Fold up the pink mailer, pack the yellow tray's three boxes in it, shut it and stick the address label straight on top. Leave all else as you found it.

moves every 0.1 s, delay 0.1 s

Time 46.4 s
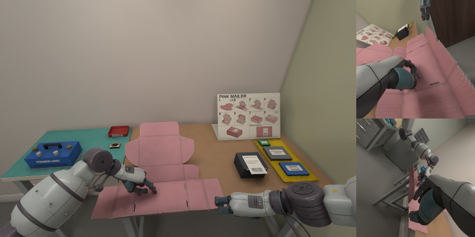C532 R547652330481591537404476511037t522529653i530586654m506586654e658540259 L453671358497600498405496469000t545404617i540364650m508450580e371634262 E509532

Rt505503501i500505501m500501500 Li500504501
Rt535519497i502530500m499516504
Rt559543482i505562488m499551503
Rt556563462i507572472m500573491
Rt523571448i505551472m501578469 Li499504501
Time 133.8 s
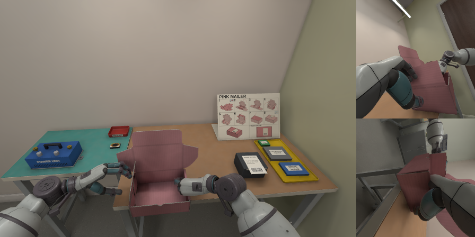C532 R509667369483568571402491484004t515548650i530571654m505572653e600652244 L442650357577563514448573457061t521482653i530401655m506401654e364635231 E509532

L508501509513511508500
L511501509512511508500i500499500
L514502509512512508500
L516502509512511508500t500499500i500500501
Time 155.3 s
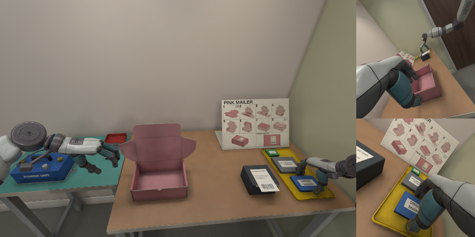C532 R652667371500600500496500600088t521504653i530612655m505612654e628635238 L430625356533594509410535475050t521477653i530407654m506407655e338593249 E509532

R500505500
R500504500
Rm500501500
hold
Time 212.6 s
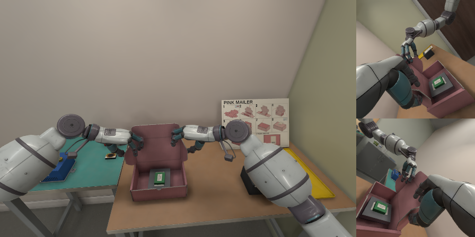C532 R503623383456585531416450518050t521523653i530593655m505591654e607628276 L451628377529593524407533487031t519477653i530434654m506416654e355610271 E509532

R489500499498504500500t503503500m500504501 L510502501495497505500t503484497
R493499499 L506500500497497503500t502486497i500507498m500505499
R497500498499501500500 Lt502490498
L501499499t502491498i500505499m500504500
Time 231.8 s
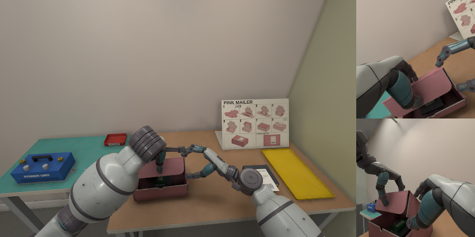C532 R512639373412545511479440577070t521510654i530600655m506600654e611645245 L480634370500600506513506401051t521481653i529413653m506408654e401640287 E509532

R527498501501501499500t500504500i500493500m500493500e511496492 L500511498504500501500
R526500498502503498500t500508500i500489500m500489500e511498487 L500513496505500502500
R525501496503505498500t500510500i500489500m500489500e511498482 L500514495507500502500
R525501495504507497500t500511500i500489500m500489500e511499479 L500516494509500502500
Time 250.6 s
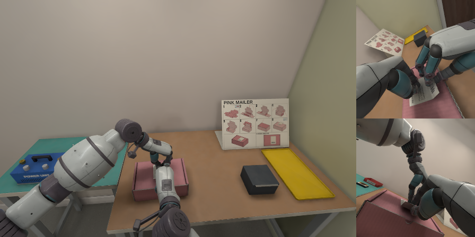C532 R483646362488571570499430571005t521542653i530565655m506567654e573664232 L482650377500600499405500470000t520449652i530437654m506439653e382622293 E509532

R501499494t500495499
R501499492
R501499490t501498500
R500499489t501500500
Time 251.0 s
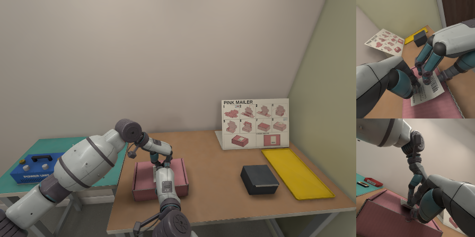C532 R483646360488571570499429571019t521536653i530574655m506575654e574664231 L482650377500600499405500470000t520449652i530437654m506439653e382622293 E509532

R500499489t500502501
R501499488t500503501
R502498487t500504500
R504496487e503501488
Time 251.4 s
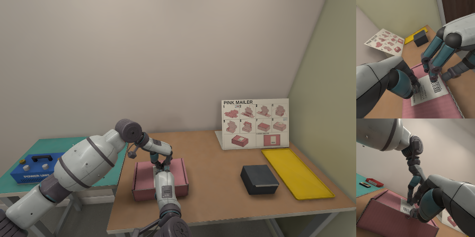C532 R484645355488571570499430571018t521537653i530575655m506575654e575664227 L481651377500600499405500470000t520448652i530437654m506439653e382622293 E509532

R507493486t500502500 L500502500
R509491485 L500497500
R510490485 L500493499
R510490486t500499500i500502500m500502500 L500490497t503488496i500509496
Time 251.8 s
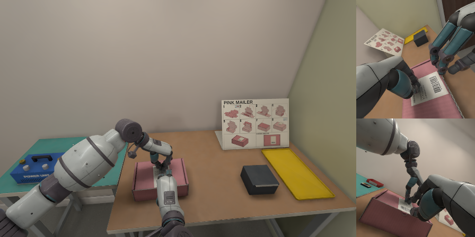C532 R486642348488571570499430571015t522540653i530575655m506575654e578664222 L482650376499600499405499470000t520448652i530437654m506439653e382622293 E509532

R510492488502502499500t500495500i500506500m500505500 L501492488t503487495i500510496
R510494490503504498500t500493500i500508500m500507500 L502495480
R512495493504505498500t500494500 L502498478i499510496
R515495495504505498500m500503500 L502500480
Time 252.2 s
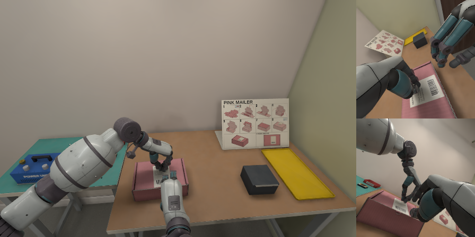C532 R492638343492568572500427569027t522535653i530582655m506581654e581664217 L482647370499600500405499470000t520448652i531437654m506439653e379622291 E509532

R518497497504505497500 L502503484
R520497500505505497500e504500488 L503506486t503490497i499508497m501502499
R521497502505505498500 L502506491t501498499i500503499m500499500
R521498503504505498500 L500506495t501501500i500501500m500498501
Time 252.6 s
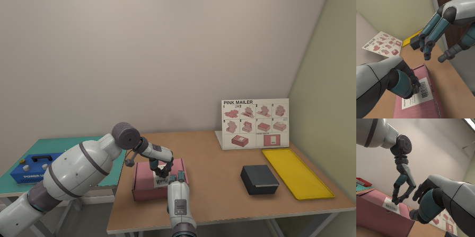C532 R500636342500564577502423564030t521533653i530583655m506583654e583664212 L483648364499600499405499470000t520448652i530436654m506438653e377623288 E509532

R518499504503504498500 L500506498
R513501503502503499500 L501506499
R507500502 L500504500i500501499
R502500501
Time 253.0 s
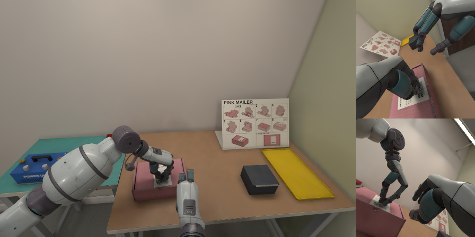C532 R507635343505561579504420560030t521533653i530583655m506583654e585663210 L483650363499600499405499470000t520450653i530436655m506437654e377623287 E509532

L500500500
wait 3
Li500502500
L501500500
hold
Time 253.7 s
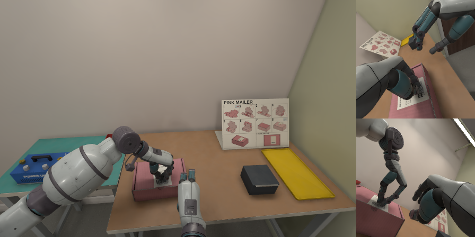C532 R508635344505560580504420560030t521533653i530583655m506583654e585663210 L483650363499600499405499470000t520450652i531436655m506437654e377623287 E509532

L500500500t501498500
Li499502499
hold
L500502500
L500504500
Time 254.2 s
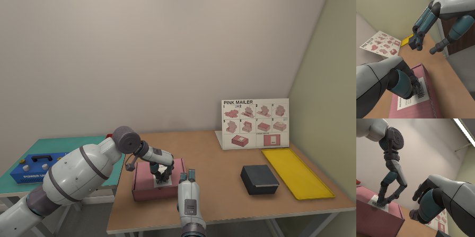C532 R508635344505560580504420560030t521533653i530583655m506583654e585663210 L483650363499600499405499470000t520450653i530436655m506437654e377623287 E509532

L500505500
L500506500t502495498i500504498m500501499
Lt502489496i500508497m500503498
Lt503485495i499511496m500504498
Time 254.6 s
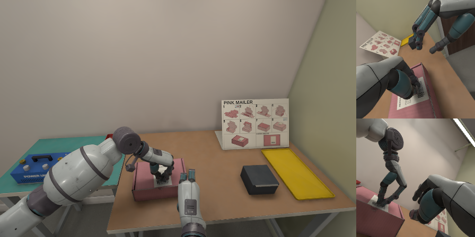C532 R508635344505560580504420560030t521533653i530583655m506583654e585664211 L483651363499600500405499470000t520450652i530436654m506437654e377624287 E509532

Li499510496
L501506500
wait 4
L500497501
L500492500
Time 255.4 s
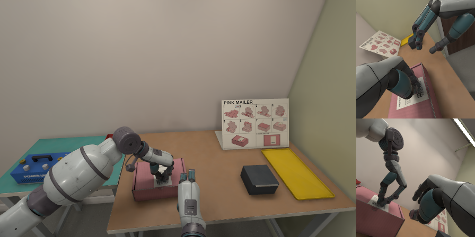C532 R508635344505560580504420560030t521533653i530583655m506583654e585663211 L483651363499600499405499470000t520448652i530437654m506438653e377624287 E509532

L501487500
L500485499
L498484499t503496498i500501499m500496500
L496484499t502512501i500485502m500483502
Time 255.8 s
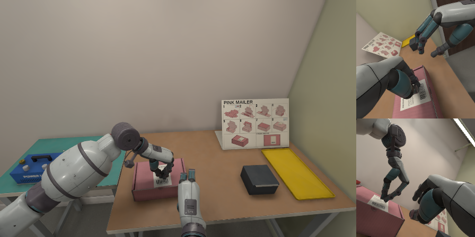C532 R508635344505560580504420560030t521533653i530583655m506583654e585663210 L483645362499600500405499470000t520448652i530437654m506438653e377622288 E509532

L492484498t501523501i500477500m499478501
L487484497t501522501i500480500m500484500
L481484495i500488499m501489500
L477484493t500505500
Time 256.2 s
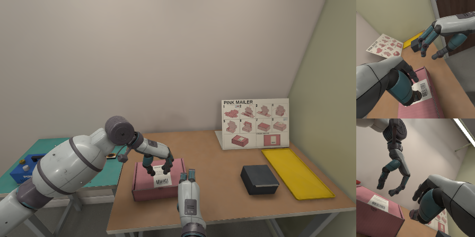C533 R508635344505560580504420560030t521533653i530583655m506583654e585663210 L479638361499600500405499470033t521469653i530415655m505417654e373619288 E509532

L473484492
L469484492
L465484491
L462483489
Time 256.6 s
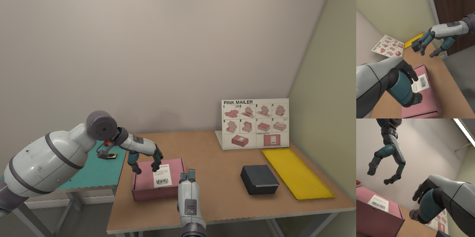C533 R508635344505560580504420560030t521533653i530583655m506583654e585663210 L466631358500600500405500470040t521472653i530412654m506412654e364613283 E509532

L459483489500500500500
L460484489
L475490493
hold
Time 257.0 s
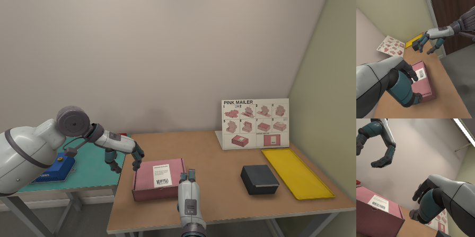C532 R508635344505560580504420560030t521533653i530583655m506583654e586663210 L450623353500600501405500470040t521472653i530412654m506412654e351602273 E509532

hold
hold
hold
hold
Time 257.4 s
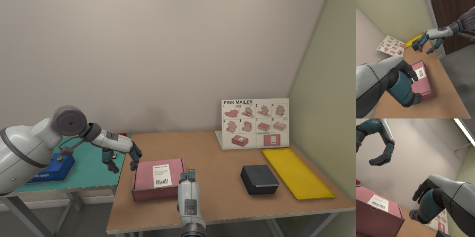C533 R508635343505560579504420560030t521533653i530583655m506583654e585663210 L449623353500600500405499470040t521472653i530412654m506412654e349600271 E509532

L499500499
hold
L499500500
hold
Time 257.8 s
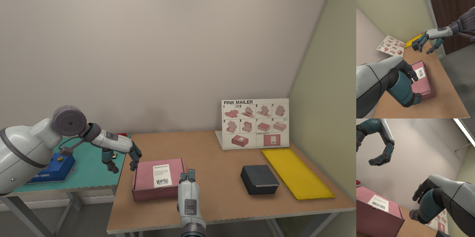C532 R508635344505560580504420560030t521533653i530583655m506583654e585663210 L449623353500600500405499470040t521472653i530412654m506412654e349600272 E509532

hold
hold
hold
hold
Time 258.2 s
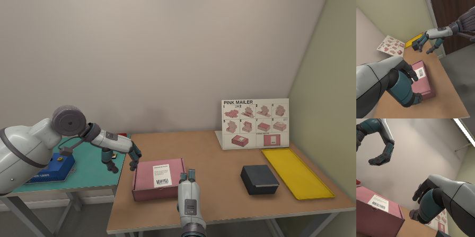C532 R508635344505560580504420560030t521533653i530583655m506583654e585663210 L449623353500600500405499470040t521472653i530412654m506412654e349600271 E509532

hold
hold
hold
hold
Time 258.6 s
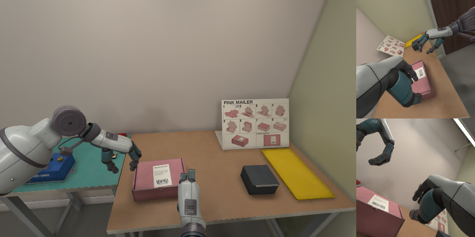C532 R508635344505560580504420560030t521533653i530583655m506583654e585663210 L449623353500600500405499470040t521472653i530412654m506412654e349600271 E509532

done
